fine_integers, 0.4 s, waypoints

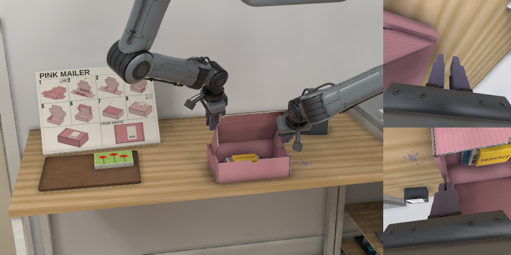R 275 -105 865, 69 -1 -72, -1 100 -2, 2. L 403 104 882, 39 -5 -92, 90 22 37, 15. Base. Camera -1344 467 1585, 92 -15 -37, -18 -98 -2
27547,-10484,86527,-177,23747,-146,203,40286,10434,88230,17459,21663,3027,1506,0,0,0

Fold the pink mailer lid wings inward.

27574,-10522,86494,-154,23718,-110,292,40660,3603,86505,20374,20238,3564,1506,1,-5,0
